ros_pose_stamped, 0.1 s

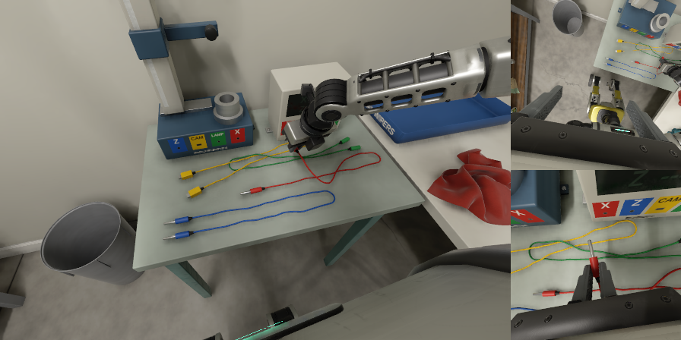R 476 -257 87, 37 4 -93, 9 -100 0, 12. L 357 189 607, 0 0 -100, 0 -100 0, 110. Base. Head -18 52. Camera 111 -23 516, 59 -19 -79, -31 -95 0
right_pose: {position: {x: 0.4762, y: -0.2569, z: 0.0867}, orientation: {x: -0.980, y: -0.046, z: -0.191, w: 0.010}}
right_gripper: {position: 0.0125}
left_pose: {position: {x: 0.3570, y: 0.1888, z: 0.6067}, orientation: {x: 1.000, y: 0.001, z: 0.000, w: 0.001}}
left_gripper: {position: 0.1100}
base: {forward: 0.0000, left: 0.0000, turn_left: 0.000}
head: {pan: -0.313, tilt: 0.907}

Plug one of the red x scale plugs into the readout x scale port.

right_pose: {position: {x: 0.4830, y: -0.2703, z: 0.0749}, orientation: {x: -0.981, y: 0.019, z: -0.191, w: -0.003}}
right_gripper: {position: 0.0003}
left_pose: {position: {x: 0.3572, y: 0.1886, z: 0.6067}, orientation: {x: 1.000, y: 0.001, z: 0.000, w: 0.001}}
base: {forward: -0.0001, left: 0.0000, turn_left: 0.000}
head: {pan: -0.311, tilt: 0.904}
